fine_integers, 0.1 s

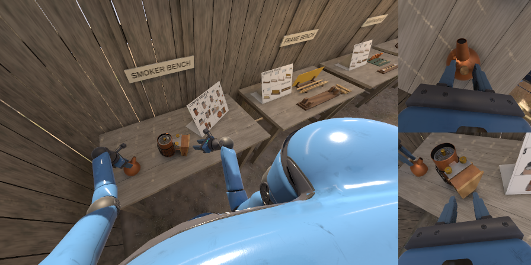R 513 -214 196, 64 43 -64, 56 -83 0, 39. L 637 234 82, 11 -23 -97, -90 -43 0, 40. Base. Head -25 52. Camera 98 -32 904, 56 -26 -79, -42 -91 0
51287,-21350,19567,-25274,-7654,-11821,3868,63684,23445,8156,25219,-15991,3306,4036,0,0,0,-4374,9104

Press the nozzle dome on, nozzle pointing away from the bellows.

51294,-21344,19569,-25275,-7655,-11821,3868,63624,23471,8165,25222,-15991,3268,36,18,1,0,-4371,9103
